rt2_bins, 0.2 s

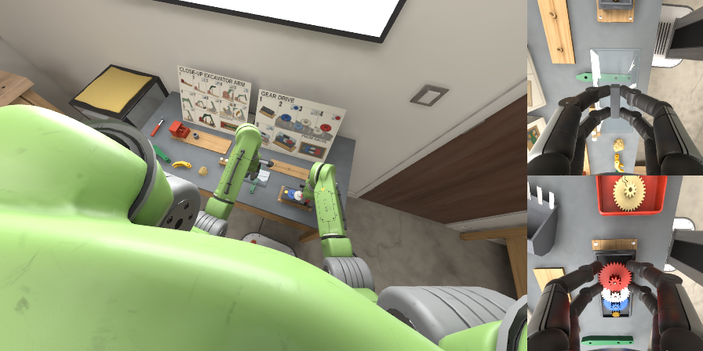R 398 -69 69, 0 0 -100, -100 -5 0, 33, tips 19 -25 146, 18 24 146, -18 27 147, -18 -26 147. L 384 197 156, 0 0 -100, -100 -4 0, 7, tips 19 11 146, 18 -12 146, -18 -11 146, -18 12 145. Base. Camera 88 23 866, 39 16 -91, 38 -93 0

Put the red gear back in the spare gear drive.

0 128 128 133 128 128 128 163 128 126 128 128 131 128 128 130 128 128 126 128 129 110 128 127 126 128 255 128 128 128 128 128 128 128 128 128 128 128 128 128 128 128
